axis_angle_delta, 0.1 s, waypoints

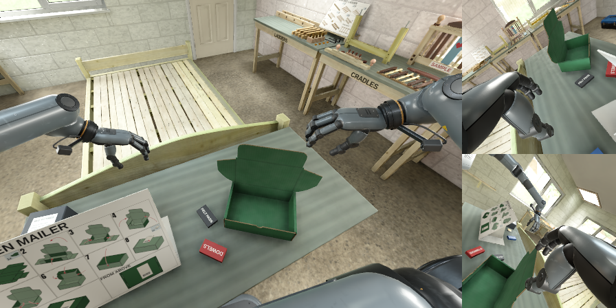R 399 -342 1150, 17 38 -91, 37 83 41, 60, tips 16 8 123, 27 85 125, 6 85 124, -16 85 121. L 606 193 1019, -10 -7 -99, -24 97 -5, 67, tips 17 -6 124, 27 -89 125, 6 -91 124, -17 -91 121. Base. Head -15 48. Camera 126 -21 1505, 65 -17 -74, -26 -97 0

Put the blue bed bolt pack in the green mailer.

right position: 0.0 0.0 0.0; rotation: -0.81 0.58 -0.11 0.1; gripper: 6.0; thumb: 0.0 0.0 0.0; index: 0.0 0.0 0.0; ring: 0.0 0.0 0.0
left position: 0.1 3.0 -3.9; rotation: -0.18 -0.34 -0.92 1.2; gripper: 7.2; thumb: 0.0 0.4 -0.1; index: 0.0 -0.1 -0.1; middle: 0.0 -0.1 -0.1; ring: 0.0 0.0 0.0
base: 0.0 0.0 0.0
head: 0.8 0.3
